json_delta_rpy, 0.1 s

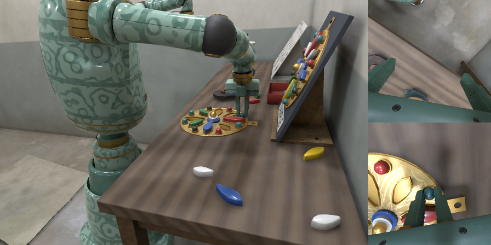R 505 -74 23, 0 0 -100, 93 -38 0, 17. L 353 359 221, 1 0 -100, 0 100 0, 110. Base. Camera 281 -929 388, 1 91 -41, 100 -5 -8

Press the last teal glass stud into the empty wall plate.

{"right": {"rotation": {"roll": 0.1, "pitch": -0.1, "yaw": 0.0}, "grip": 0.29}}
